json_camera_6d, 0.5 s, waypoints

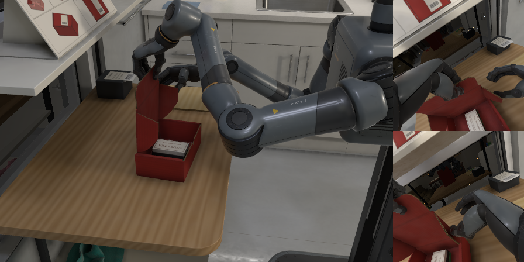R -102 -129 1298, -50 75 -44, -84 -28 47, 40, tips 17 20 123, 26 76 125, 6 78 125, -15 77 121. L -127 -162 1168, 4 75 66, 97 13 -20, 0, tips 17 -39 123, 24 -53 124, 6 -53 125, -13 -53 121. Base. Camera 1487, 1 -86 -51
{"right": {"position": [-0.102, -0.129, 1.298], "rotation": [-0.225, -0.597, -0.770, -0.838, -0.284, 0.465], "gripper": 0.040, "thumb": [0.017, 0.020, 0.123], "index": [0.026, 0.076, 0.125], "middle": [0.006, 0.078, 0.125], "ring": [-0.015, 0.077, 0.121]}, "left": {"position": [-0.127, -0.162, 1.168], "rotation": [0.238, -0.648, 0.724, 0.971, 0.132, -0.202], "gripper": 0.000, "thumb": [0.017, -0.039, 0.123], "index": [0.024, -0.053, 0.124], "middle": [0.006, -0.053, 0.125], "ring": [-0.013, -0.053, 0.121]}, "base": [0.000, 0.000, 0.000]}

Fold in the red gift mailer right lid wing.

{"right": {"position": [-0.101, -0.101, 1.255], "rotation": [-0.162, -0.582, -0.797, -0.922, -0.199, 0.333], "gripper": 0.013, "thumb": [0.018, 0.041, 0.119], "index": [0.025, 0.063, 0.123], "middle": [0.006, 0.069, 0.124], "ring": [-0.014, 0.070, 0.121]}, "left": {"position": [-0.129, -0.155, 1.172], "rotation": [0.233, -0.649, 0.724, 0.971, 0.123, -0.203], "gripper": 0.000, "thumb": [0.022, -0.070, 0.108], "index": [0.023, -0.038, 0.117], "middle": [0.006, -0.043, 0.120], "ring": [-0.013, -0.049, 0.119]}, "base": [0.000, 0.000, 0.000]}
